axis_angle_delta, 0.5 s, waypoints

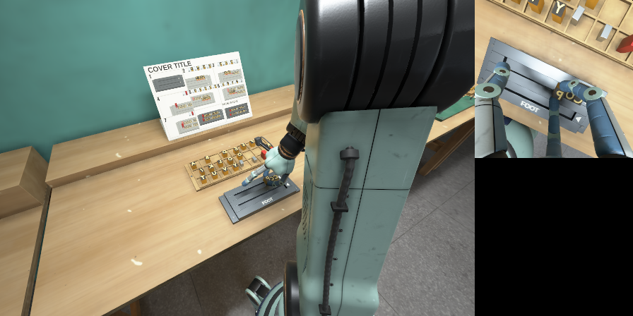R 226 -262 56, 31 7 -95, -44 -87 -21, 64, tips 0 -82 147, 17 9 148, -16 10 147. Base. Camera 27 146 577, 45 -57 -69, -78 -62 0

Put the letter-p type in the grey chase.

position: -0.1 0.2 -0.8; rotation: -0.71 -0.70 -0.09 0.3; gripper: 4.9; thumb: 0.0 0.0 0.0; index: -0.9 -0.2 -0.3; middle: 0.9 -0.1 -0.3
